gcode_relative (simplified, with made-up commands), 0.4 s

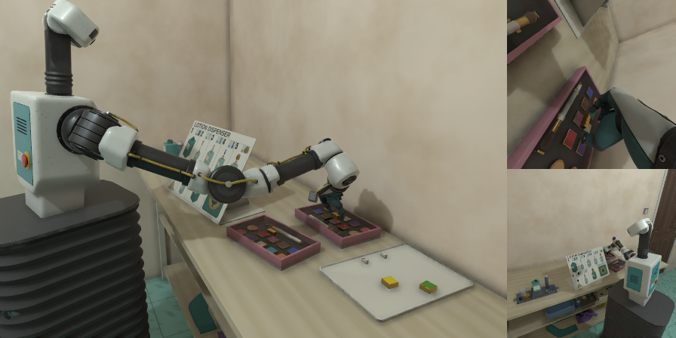R 633 -496 52, 44 -14 -89, 32 95 1, 25, tips 15 19 124, 15 74 125, 6 44 72, -10 40 62, -22 40 56. Base. Camera -318 -1066 534, 68 67 -30, 70 -71 1

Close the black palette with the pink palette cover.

G91 G1 X-24.4 Y12.1 Z51.3 A0.0 B0.0 C0.0 S40.7
M100 (thumb) 0.2 -10.4 0.0
M100 (index) 0.0 11.4 0.0
M100 (middle) 0.2 0.0 1.4
M100 (ring) 0.1 -0.1 2.3
M100 (little) -0.4 0.0 1.8
